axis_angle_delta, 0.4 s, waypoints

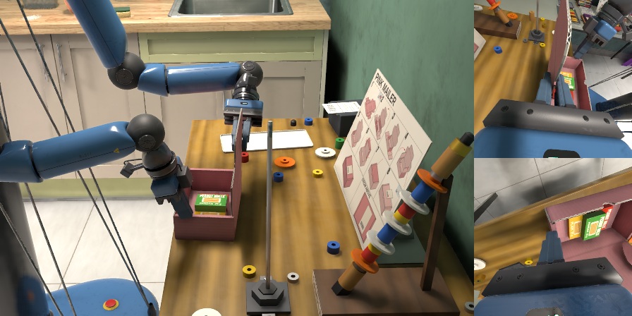R 393 -103 80, 26 18 -95, 0 98 18, 0. L 500 81 156, -5 -87 -48, -100 4 4, 13. Base. Camera 600 -1089 753, -8 88 -48, 100 8 -2

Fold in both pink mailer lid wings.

right position: 0.1 -0.1 -1.2; rotation: -0.85 0.47 -0.21 0.6
left position: 0.1 -0.5 -0.2; rotation: -0.94 0.25 -0.22 4.2; gripper: 0.0
base: 0.0 0.0 0.0
